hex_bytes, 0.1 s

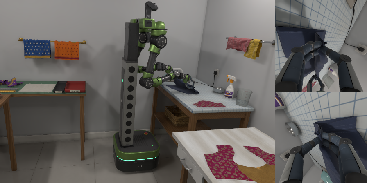R 592 558 2076, 61 76 21, -77 64 -4, 1, tips 0 -9 143, 12 8 144, -12 9 144. L 441 523 2311, 62 76 21, 67 -65 36, 0, tips 0 6 142, 12 -7 144, -12 -6 144. Base. Camera 1478, 2 30 96, 100 -6 0

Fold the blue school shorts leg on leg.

80C83381584A7ED804FFF80080080080080080080080080081178C82C7B97F8800FFF800800800800800800800800800800800800
